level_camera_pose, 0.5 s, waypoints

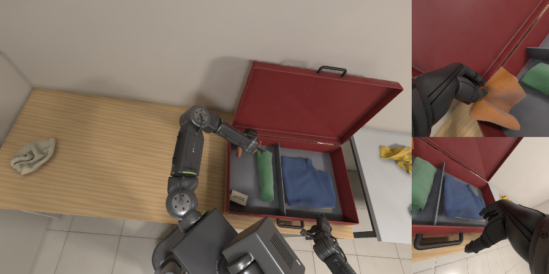R 595 977 82, 7 99 8, 63 -11 77, 71, tips 13 -2 105, 18 81 105, 3 81 105, -11 81 102, -23 82 89. L 353 1001 504, 5 99 12, -37 13 -92, 1, tips 14 -35 103, 21 -49 106, 4 -49 106, -10 -43 101, -23 -44 91. Base. Camera 1965, 11 89 45, 99 -12 0
R649744270507599508563489577071t500500500i500500500m500500500r500500500l500500500 L588750376505599512463513408001t500500500i500500500m500500500r500500500l500500500 B500500500

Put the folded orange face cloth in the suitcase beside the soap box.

R649744270507599508563490577070i500500499m500501500r500499500 L586779338497600494463494407000t503472484i495519491m500510495r500502499
